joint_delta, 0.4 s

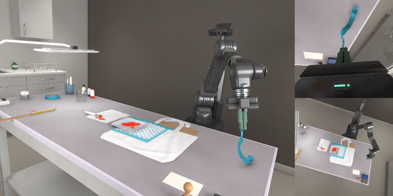R joints -37 41 56 5 66 9, 613 368 178, 18 25 -95, -46 88 14, 1. Torso joints 453. Camera 1458 490 450, -79 -57 -23, -59 80 7

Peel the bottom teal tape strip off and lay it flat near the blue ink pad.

R506521488494498426499
